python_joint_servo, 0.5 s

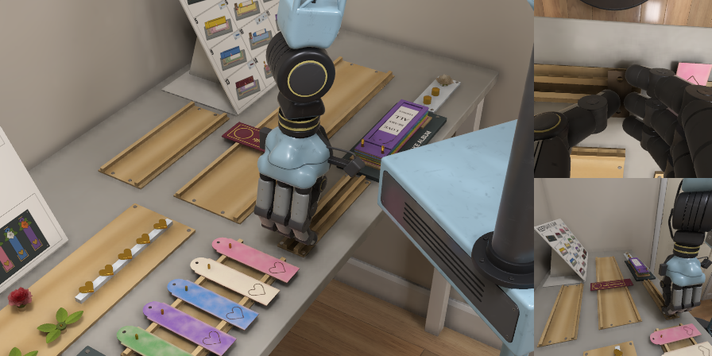R joints -37 29 11 144 -32 10 -45, 319 278 43, -1 0 -100, -54 84 0, 3, tips 0 -15 176, 30 11 178, 0 11 178, -30 11 178. Torso joints 516. Camera -551 719 853, 73 -33 -60, -41 -91 -1
arm.servo_j([-0.647, 0.504, 0.187, 2.509, -0.553, 0.166, -0.788])
arm.gripper.move(0.003)
arm.move_thumb(0.000, -0.015, 0.176)
arm.move_index(0.030, 0.011, 0.178)
arm.move_middle(0.000, 0.011, 0.178)
arm.move_ring(-0.030, 0.011, 0.178)
torso.move(0.516)

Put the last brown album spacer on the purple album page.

arm.servo_j([-0.440, 0.413, 0.260, 2.532, -0.444, 0.237, -1.032])
arm.gripper.move(0.000)
arm.move_thumb(0.000, -0.007, 0.172)
arm.move_index(0.030, 0.007, 0.177)
arm.move_middle(0.000, 0.009, 0.177)
arm.move_ring(-0.030, 0.009, 0.177)
